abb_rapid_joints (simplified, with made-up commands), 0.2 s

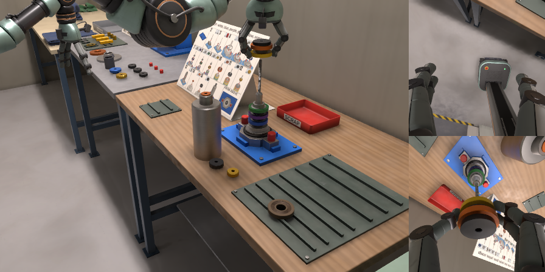R joints 44 17 67 24 -100 -126, 660 -343 280, 22 15 -96, -53 85 1, 49, tips 0 -33 145, 12 33 146, -12 34 147. L joints 10 5 105 5 -115 91, 458 259 180, 0 0 -100, 0 -100 0, 126, tips 0 75 145, 12 -74 147, -12 -74 147. Torso joints 928. Base. Camera -168 -852 550, 66 58 -48, 64 -76 -3
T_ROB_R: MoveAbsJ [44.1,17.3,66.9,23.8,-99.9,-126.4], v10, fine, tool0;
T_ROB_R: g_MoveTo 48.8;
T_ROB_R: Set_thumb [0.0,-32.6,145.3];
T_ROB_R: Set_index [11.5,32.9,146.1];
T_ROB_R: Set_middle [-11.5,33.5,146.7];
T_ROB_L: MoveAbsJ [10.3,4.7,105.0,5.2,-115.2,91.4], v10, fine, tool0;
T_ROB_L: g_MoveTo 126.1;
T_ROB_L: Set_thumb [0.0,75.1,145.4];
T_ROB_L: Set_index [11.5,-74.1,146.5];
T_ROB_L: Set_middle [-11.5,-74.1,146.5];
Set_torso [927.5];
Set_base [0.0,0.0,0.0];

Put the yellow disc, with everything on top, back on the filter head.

T_ROB_R: MoveAbsJ [44.4,17.4,66.7,23.8,-100.0,-126.5], v10, fine, tool0;
T_ROB_R: g_MoveTo 34.0;
T_ROB_R: Set_thumb [0.0,-7.9,138.2];
T_ROB_R: Set_index [11.5,15.5,142.3];
T_ROB_R: Set_middle [-11.5,12.0,141.8];
